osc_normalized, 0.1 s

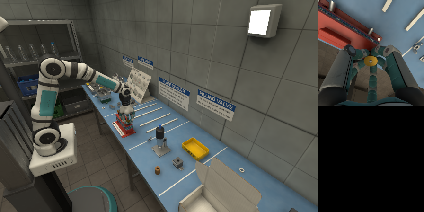R 524 94 112, 0 0 -100, -23 -97 0, 23, tips 0 -20 145, 17 -11 145, 14 13 144, -6 19 144, -20 -3 145. Base. Camera 323 -829 786, 38 77 -51, 90 -44 0

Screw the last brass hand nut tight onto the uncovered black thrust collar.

[0.000, 0.000, -0.003, 0.000, 0.000, -0.012, 0.90, 0.000, 0.000, -0.006, 0.001, 0.006, -0.005, -0.005, 0.008, 0.000, 0.000, 0.000, 0.000, -0.001, -0.014, -0.006, 0.000, 0.000, 0.000]
